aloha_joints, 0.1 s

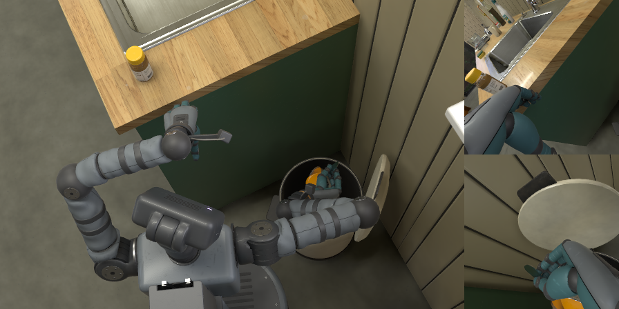R joints 54 76 -114 130 -6 -101 -124, 330 -402 580, 90 -27 -34, -39 -84 -36, 0, tips 15 40 124, 20 52 125, 4 50 125, -12 50 121, -28 49 109. L joints 152 9 -87 85 114 -99 79, 320 -52 1005, 0 0 -100, -100 0 0, 96, tips 15 12 123, 21 -106 124, 4 -106 125, -13 -107 122, -28 -104 102. Torso joints 444. Camera -308 -238 2508, 35 6 -93, -9 -99 -10
[2.646, 0.157, -1.511, 1.481, 1.986, -1.727, 1.371, 1.00, 0.015, 0.012, 0.123, 0.021, -0.106, 0.124, 0.004, -0.106, 0.125, -0.013, -0.107, 0.122, -0.028, -0.104, 0.102, 0.940, 1.326, -1.995, 2.269, -0.103, -1.763, -2.171, 0.00, 0.015, 0.040, 0.124, 0.020, 0.052, 0.125, 0.004, 0.050, 0.125, -0.012, 0.050, 0.121, -0.028, 0.049, 0.109, 0.444]

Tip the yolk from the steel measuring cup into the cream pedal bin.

[2.646, 0.156, -1.511, 1.481, 1.986, -1.727, 1.371, 1.00, 0.015, 0.012, 0.123, 0.021, -0.106, 0.124, 0.004, -0.106, 0.125, -0.013, -0.107, 0.122, -0.028, -0.104, 0.102, 0.934, 1.271, -2.028, 2.256, -0.192, -1.828, -2.280, 0.00, 0.018, 0.075, 0.104, 0.019, 0.030, 0.114, 0.005, 0.035, 0.115, -0.012, 0.046, 0.119, -0.028, 0.049, 0.109, 0.444]
